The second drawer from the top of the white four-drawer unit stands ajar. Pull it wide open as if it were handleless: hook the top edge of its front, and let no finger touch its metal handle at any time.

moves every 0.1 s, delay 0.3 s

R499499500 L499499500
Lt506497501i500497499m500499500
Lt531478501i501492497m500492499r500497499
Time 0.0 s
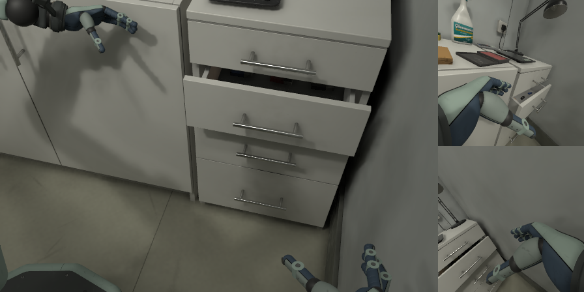C549 R533617308484533593599507515081t513490603i518589604m503590605r489590602e466620215 L445640449575542449442505419080t513510603i518411604m503411605r489410602e331628425

L500500499t549452489i503479488m500481496r499489496
R499500499 Lt544430472i504473481m500470487r497477487
Lt512423460i504476481m500470483r496474483
Lt491443467i502485486m500483489
Lt483468480i501496496m500490492
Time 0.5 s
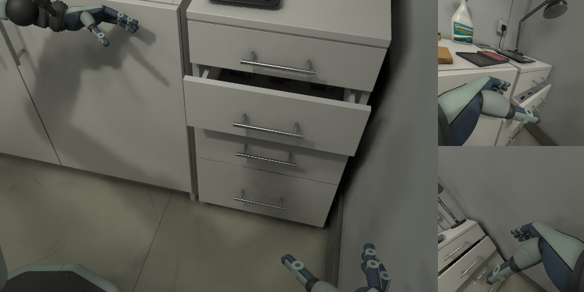C549 R533617308484533593599507514081t513490603i518589604m503590605r489590602e466620215 L445640449575542449442505419078t540494605i519404601m503403605r489407601e331628425

Lt492490493i500502502m500497497r499497497
Lt495497499i499518511m501506503r500503502
Lt500501502i498537511m501528510r502519511
R500499500 Lt502503503i498545503m501546507r503538510
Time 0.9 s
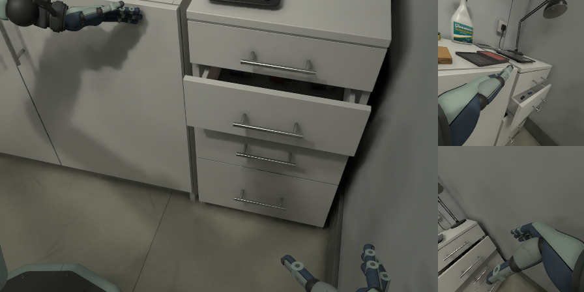C549 R533617308484533593599507515081t513490603i518589604m503590605r489590602e466620215 L445640448575542449442505419026t553416564i522380583m503375591r485381585e331628425

Lt502504503i498534495m500544499r503543502
Lm500528494r502532496
Lt502502501i500506496r501517496
Lm500504498r500508497
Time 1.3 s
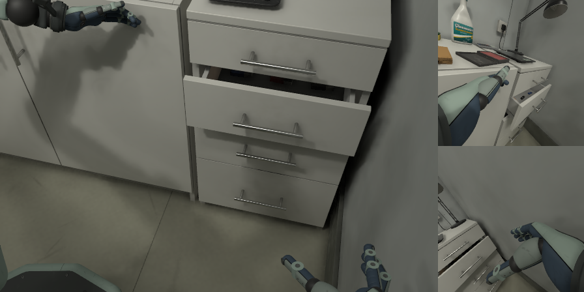C549 R533617308484533593599507515081t513490603i518589604m503590605r489590602e466620215 L445640448575542449442505419000t552417565i520422594m504410600r488407596e331628425

Li500501499m500502499r500505498
L501500497502499501500
L504501494505497502500
L509502491509495503500
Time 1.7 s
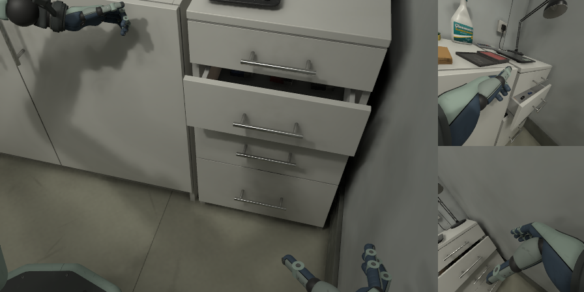C549 R533617308484533593599507515081t513490603i518589604m503590605r489590602e466620215 L445640448575542449442505419000t554419567i520432588m504428594r489433590e331628425

L512504488512494504500
L515504485513493504500
L516504484514491505500
L517504483515491505500
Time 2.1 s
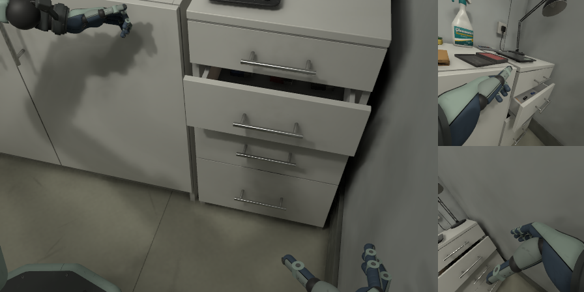C549 R533617308484533593599507515081t513490603i518589604m503590605r489590602e466620215 L448641446575548455445509417000t554420567i519432588m504429593r489434589e331627426

L517505483516491505500
L517506484516491506500
L516506485515491506500
L516506486515491505500
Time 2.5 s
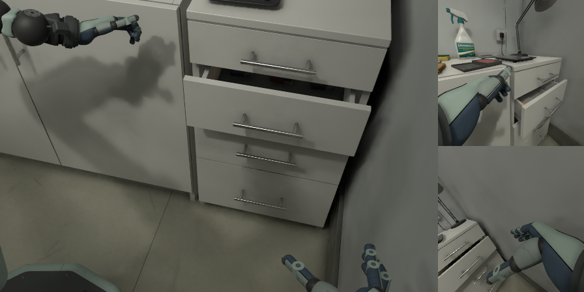C549 R533617308484533593599507514081t513490603i518589604m503590605r489590602e466620215 L456644440575563479455526415000t554420567i519432588m504429593r489434589e339617434

L517505487514492505500
L516506486512493504500e578463506
L513505489511493503500e580459495
L510503493510494504500e566470488
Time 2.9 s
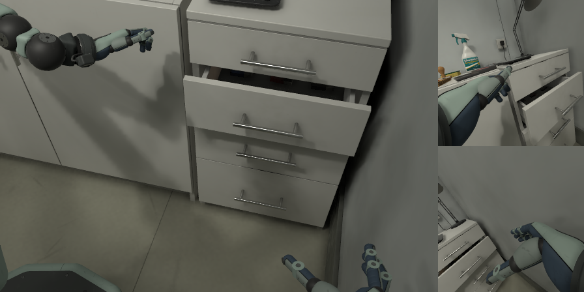C549 R533617308484533593599507514081t513490603i518589604m503590605r489590602e466620215 L463647434570571505463542417000t554420567i519432588m504429593r489434589e364597443

L512501492510495503500e550489489
R498499500 L514505490512493504500e547506490
L518507489514492504500
L520508489515491505500
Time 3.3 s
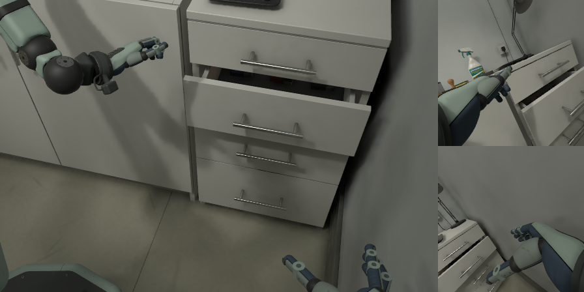C549 R534617307484533593599507514081t513490603i518589604m503590605r489590602e466620215 L469649430565573521467552421000t554420567i519432588m504429593r489434589e387586441

L521508489516491506500
L520508491515492506500
L520508494515492505500
L519507498514492504500
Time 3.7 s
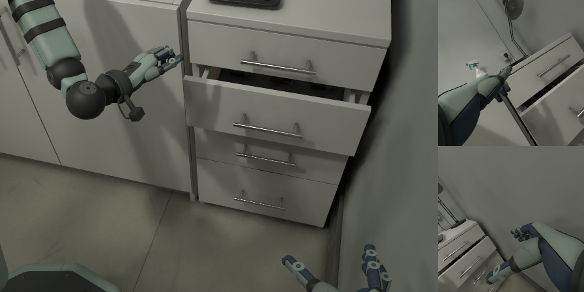C549 R534617307484533593599507514081t513490603i518589604m503590605r489590602e466620215 L477652426554570546472567431000t554420567i519432588m504429593r489434589e413593433

L518507501512493504500e517523489
L514506506509495503500e509519495
L510504510506497502500
L507502511504498501500
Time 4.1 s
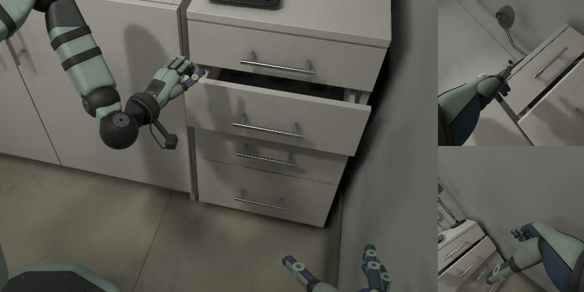C549 R533617307484533593599507514081t513490603i518589604m503590605r489590602e466620215 L485655424544563564474577442000t554420567i519432588m504429593r489434589e424600427

L505501511
L502501507
L499500503
hold
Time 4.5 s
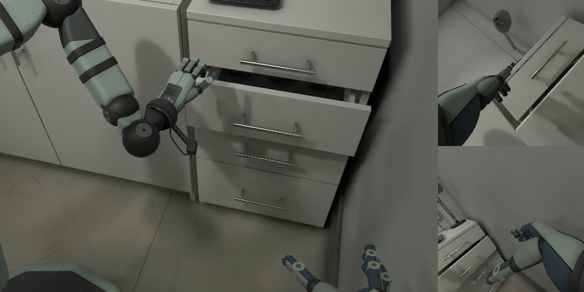C549 R533617307484533593599507515081t513490603i518589604m503590605r489590602e466620215 L491658429537557574474582449000t554420567i519432588m504429593r489434589e426606426

hold
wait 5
L501503509
L503507518
L505512526
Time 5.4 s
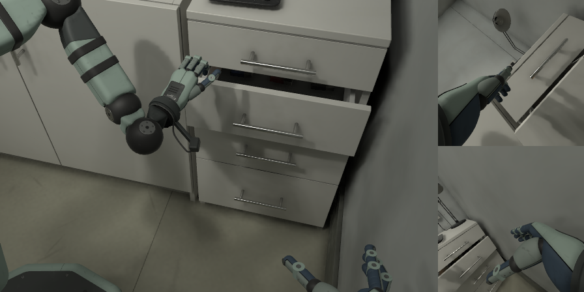C549 R533617307484533593599507515081t513490603i518589604m503590605r489590602e466620215 L491658430537557573474582449000t554420567i519432588m504429593r489434589e426606426

L507515531499501500500
L507517532
L506519530
L505517522
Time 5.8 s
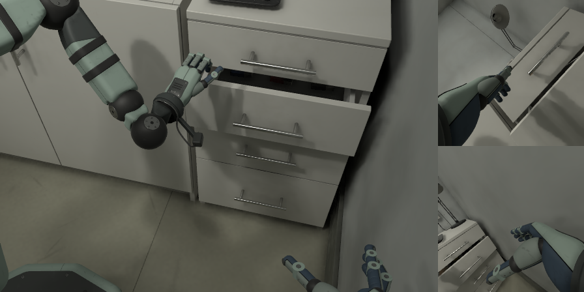C549 R533617307484533593599507515081t513490603i518589604m503590605r489590602e466620215 L493662439537557573474582449000t554420567i519432588m504429593r489434589e423609429

L503514513
L501514505
L499516501
L499516500
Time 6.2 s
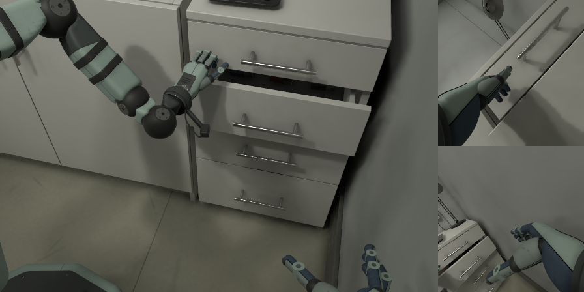C549 R533617308484533593599507515081t513490603i518589604m503590605r489590602e466620215 L496670450537558573474582449000t554420567i519432588m504429593r489434589e422616429

L499515499
L498512496
L497508492
L495503488499501500500
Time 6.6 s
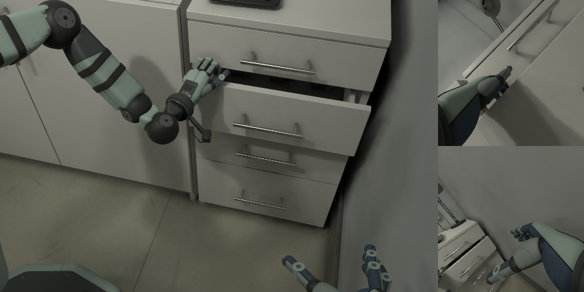C549 R533617307484533593599507515081t513490603i518589604m503590605r489590602e466620215 L496677451538558573474582449000t554420567i519432588m504429593r489434589e423621427

L494501484498504501500
L492499476498507502500
L489498465497509502500
L487497457496510502500i500505498
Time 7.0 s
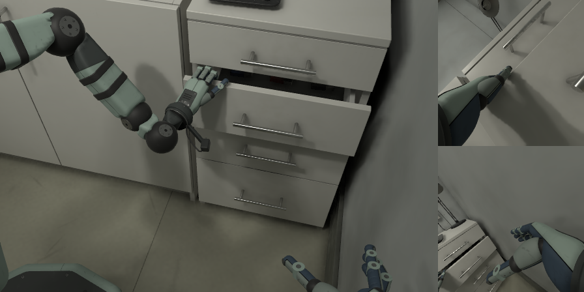C549 R534617308484533593599507515081t513490603i518589604m503590605r489590602e466620215 L495680447538558572473581448000t554419567i519430589m504429593r489434589e424620427

L485497453496511503500
L485498451496512504500i500505498
L485498452496513504500i501505497
L484498452496513504500i501505498
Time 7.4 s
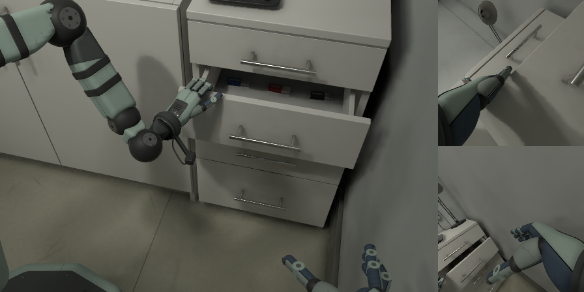C549 R533617307484533593599507515081t513490603i518589604m503590605r489590602e466620215 L491680432545564563463577448000t554419567i519430589m504429593r489434589e428613424

L484498452496512504500i501505498
L484497452496512504500i500505498e516489480
L485497454497512504500e515490478
L486498457497512504500i500505498e514492479
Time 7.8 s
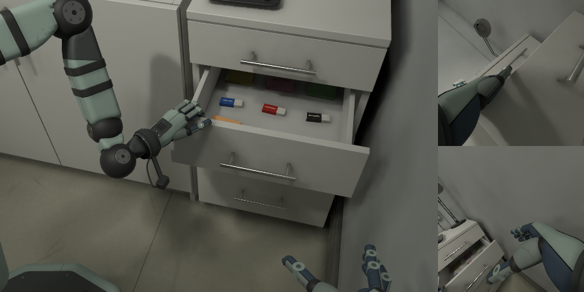C549 R534617307484533593599507515081t513490603i518589604m503590605r489590602e466620215 L485680411551570549449571451000t554419567i520431588m504429593r489434589e434606418

L487498461497511504500
L488498467498509503500i500504498
L490499474499507502500
L493499481499505502500
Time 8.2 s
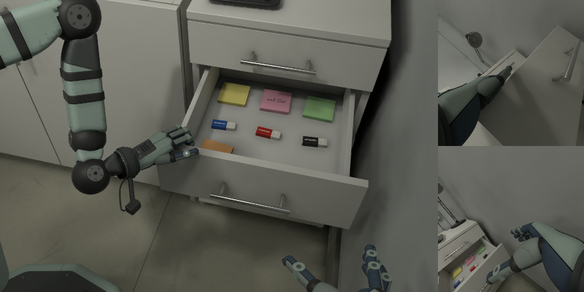C549 R534617307484533593599507515081t513490603i518589604m503590605r489590602e466620215 L480679392554576536437565458000t554419567i520433588m504429593r489434589e440602410

L495499486499504501500
L496499492i500502499
L498499496500501500500
Li500501500
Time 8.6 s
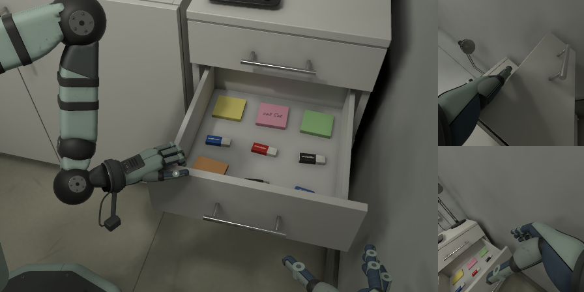C549 R533617307484533593599507515081t513490603i518589604m503590605r489590602e466620215 L477679382554579530431562462000t554419567i520434587m504429593r489434589e442602406

hold
L498499498
L498499496i500501500
L498499494i500501500
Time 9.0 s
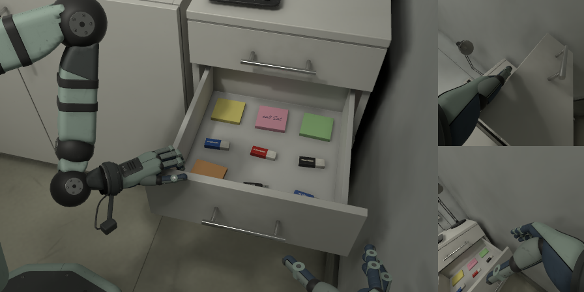C549 R533617308484533593599507515081t513490603i518589604m503590605r489590602e466620215 L477679381554579529431562463000t554419567i519434587m504429593r489434589e442602406

L497499493i500501500
L497499493
L497499493
L497499493i501501499
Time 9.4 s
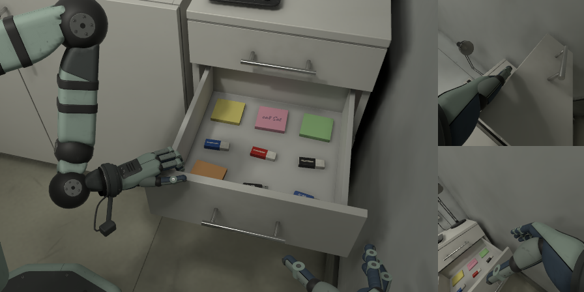C549 R533617308484533593599507515081t513490603i518589604m503590605r489590602e466620215 L476679379555579529431562463000t554419567i519433588m504429593r489434589e442603405

L497499492
L497499492
L498499493
L498499493i501502499
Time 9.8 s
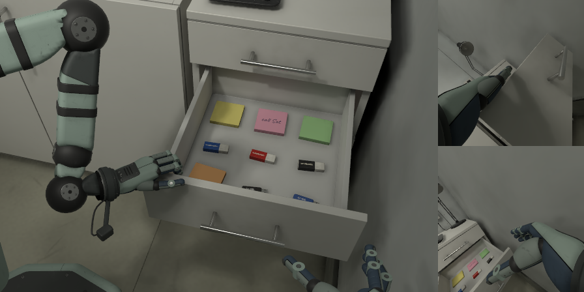C549 R533617307484533593599507515081t513490603i518589604m503590605r489590602e466620215 L476679377554579529431562462000t554419567i519432588m504429593r489434589e443604404

L499499500500500500500
L500499501500501500500
Li501503498
L499499499
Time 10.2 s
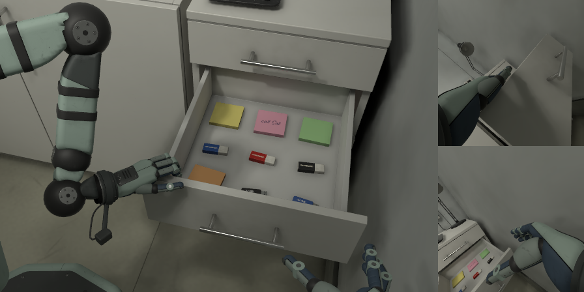C549 R533617308484533593599507515081t513490603i518589604m503590605r489590602e466620215 L475679376554579529431561462000t554419567i519431588m504429593r489434589e443605404

hold
hold
L500497501i501502500
L500495503
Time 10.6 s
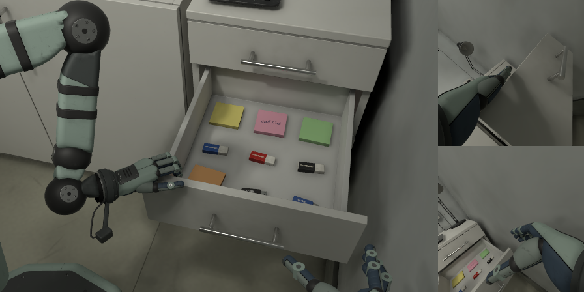C549 R534617307484533593599507515081t513490603i518589604m503590605r489590602e466620215 L476679377554579528431561462000t554419567i519432587m504429593r489434589e443604404

L500490504
L500486503
L499482501i499499500
L499478500i499498501
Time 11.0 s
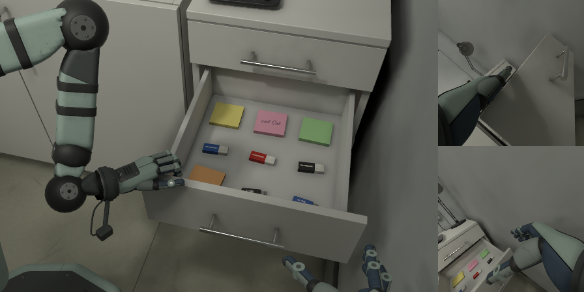C549 R533617307484533593599507515081t513490603i518589604m503590605r489590602e466620215 L476677378554579529430561463000t554419567i520434587m504429593r489434589e442602405

L499473498501502500500
L500469496501503499500
L501467490501504498500
L502466484501504498500
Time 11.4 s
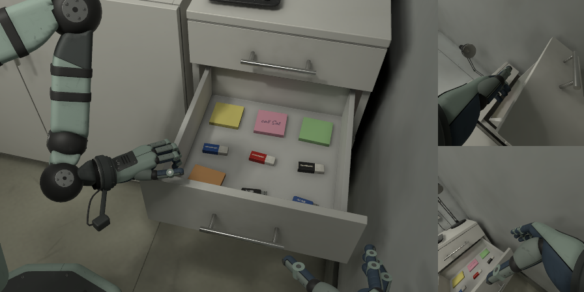C549 R533617307484533593599507515081t513490603i518589604m503590605r489590602e466620215 L476668377555579528430561464000t554419567i519433588m504429593r489434589e439596409

L502472480501504499500
L502480480501503499500
L502487484500502499500
L501493489500502499500
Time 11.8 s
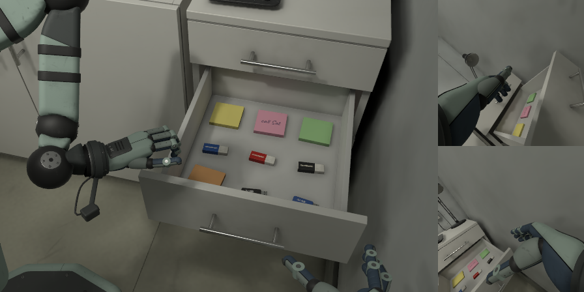C549 R533617307484533593599507515081t513490603i518589604m503590605r489590602e466620215 L477654371558577526429563469000t554419567i519432588m504429593r489434589e437590411

L500497494
L499498498
hold
hold
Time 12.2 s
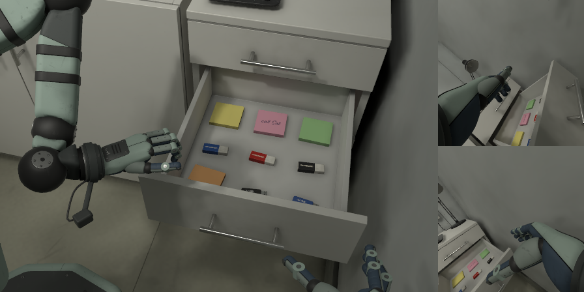C549 R533617307484533593599507515081t513490603i518589604m503590605r489590602e466620215 L478650365559577525429564471000t554419567i519432588m504429593r489434589e438590408

L499500501
hold
hold
hold
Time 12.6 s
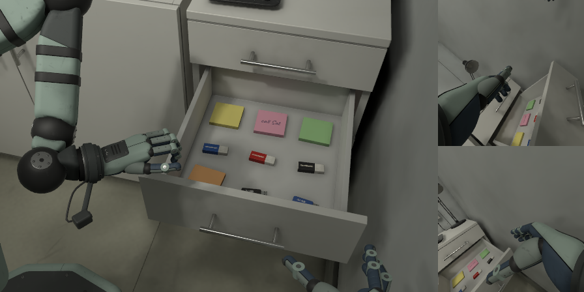C549 R533617307484533593599507515081t513490603i518589604m503590605r489590602e466620215 L478650365559577525429564471000t554419567i519432588m504429593r489434589e438590408

hold
hold
hold
hold
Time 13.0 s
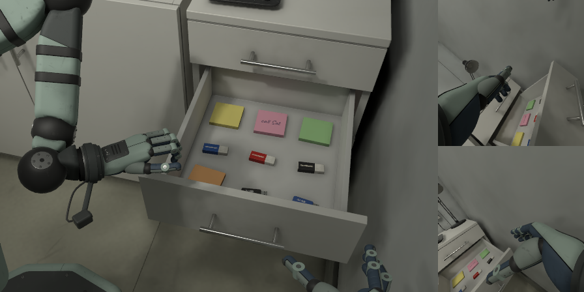C549 R533617307484533593599507515081t513490603i518589604m503590605r489590602e466620215 L478650366559577525429564471000t554419567i519432588m504429593r489434589e438590408

done
